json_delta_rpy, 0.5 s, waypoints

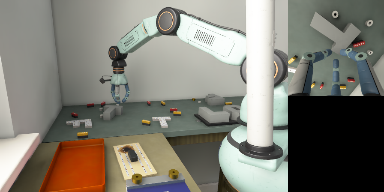R 636 66 80, 0 0 -100, 66 -75 0, 26, tips 0 -21 147, 18 10 146, -18 10 147. Base. Camera -223 701 381, 70 -67 -25, -69 -73 0

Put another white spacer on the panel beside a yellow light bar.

{"arm": {"position": {"x": 2.8, "y": -2.7, "z": -2.2}, "rotation": {"roll": 0.2, "pitch": 0.3, "yaw": 0.0}, "grip": 0.19, "thumb": {"thumb_x": 0.0, "thumb_y": -0.1, "thumb_z": 0.0}, "index": {"index_x": 0.2, "index_y": 0.3, "index_z": 0.1}, "middle": {"middle_x": -0.3, "middle_y": 0.3, "middle_z": 0.1}}, "base": {"forward": 93.0, "left": -60.3, "turn_left": 0.5}}
